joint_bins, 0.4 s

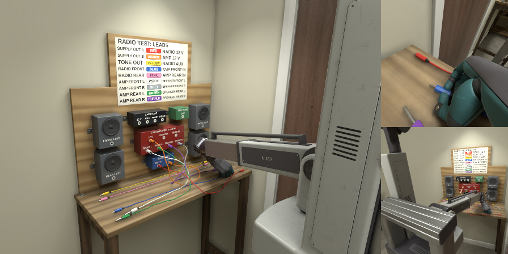R joints 4 77 241 -37 -97 163, 709 -187 845, 26 -40 -88, -90 -44 -7, 0, tips 18 37 103, 19 56 102, 7 35 83, -8 30 75, -17 31 67. Torso joints 679. Base. Camera -273 644 1419, 83 -50 -24, -51 -86 2

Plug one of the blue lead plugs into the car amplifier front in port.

128 130 127 128 126 127 1 128 130 126 128 126 127 128 127 124 128 127 124 129 127 124 128 128 128 128
